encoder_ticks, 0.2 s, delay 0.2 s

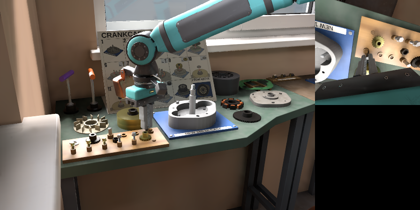R joints 6 13 101 0 65 31, 757 -78 32, 0 0 -100, 61 79 0, 8. Base. Camera 611 690 396, 14 -92 -36, -99 -14 -1
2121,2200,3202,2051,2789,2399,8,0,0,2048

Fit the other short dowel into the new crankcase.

2123,2190,3188,2051,2814,2398,0,0,0,2048
